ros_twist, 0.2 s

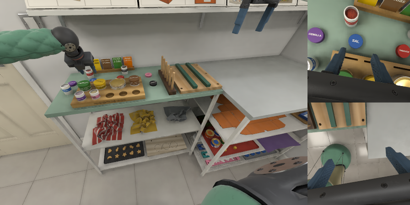R 505 -542 309, 0 0 -100, 0 -100 0, 110. L 818 106 96, 50 -7 -87, -14 -99 0, 54. Base. Camera 138 -31 398, 70 -25 -67, -34 -94 0

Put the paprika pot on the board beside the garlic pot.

right_twist: {linear: {x: 0.000, y: 0.000, z: 0.000}, angular: {x: 0.00, y: 0.00, z: 0.00}}
right_gripper: {position: 0.110}
left_twist: {linear: {x: 0.223, y: 0.038, z: -0.031}, angular: {x: 0.00, y: 0.00, z: 0.00}}
left_gripper: {position: 0.054}
cmd_vel: {linear: {x: 0.000, y: 0.000}, angular: {z: 0.00}}
